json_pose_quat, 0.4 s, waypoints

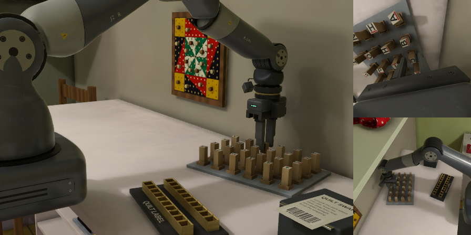R 689 34 52, 0 0 -100, 98 20 0, 32. Base. Camera -77 -730 351, 53 82 -21, 84 -54 1
{"arm": {"position": [0.689, 0.034, 0.052], "rotation": [0.001, -0.634, -0.773, 0.000], "gripper": 0.032}, "base": [0.000, 0.000, 0.000]}

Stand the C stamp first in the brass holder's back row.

{"arm": {"position": [0.689, 0.034, 0.044], "rotation": [0.002, -0.634, -0.773, 0.000], "gripper": 0.000}}
